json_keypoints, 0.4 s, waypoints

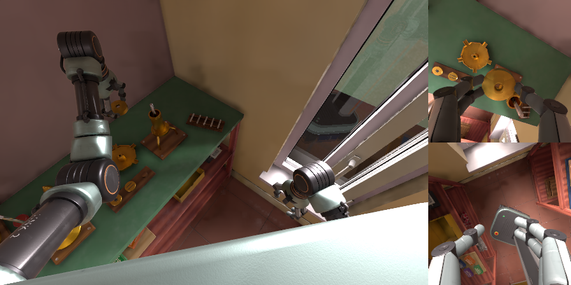R 262 -286 85, 1 -1 -100, -91 -41 0, 51, tips 0 -35 146, 12 33 146, -12 34 147. L 639 234 271, 15 5 -99, 90 -43 11, 48, tips 0 33 145, 12 -33 146, -12 -32 146. Base. Camera 122 -13 770, 53 -9 -84, -17 -99 0
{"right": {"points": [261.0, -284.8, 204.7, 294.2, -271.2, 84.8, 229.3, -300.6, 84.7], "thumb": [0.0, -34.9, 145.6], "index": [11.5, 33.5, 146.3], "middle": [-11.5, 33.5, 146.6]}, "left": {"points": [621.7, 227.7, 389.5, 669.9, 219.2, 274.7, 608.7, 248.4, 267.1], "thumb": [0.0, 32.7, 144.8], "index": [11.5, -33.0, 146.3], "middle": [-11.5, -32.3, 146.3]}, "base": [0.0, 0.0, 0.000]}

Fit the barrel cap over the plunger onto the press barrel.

{"right": {"points": [260.9, -285.0, 204.7, 294.3, -271.3, 84.7, 229.1, -300.9, 84.6], "thumb": [0.0, -34.7, 145.6], "index": [11.5, 33.3, 146.2], "middle": [-11.5, 33.7, 146.6]}, "left": {"points": [660.0, 128.0, 396.5, 684.9, 119.3, 276.4, 634.9, 138.6, 276.6], "thumb": [0.0, -0.3, 132.0], "index": [11.5, -5.9, 138.3], "middle": [-11.5, -5.3, 138.3]}}
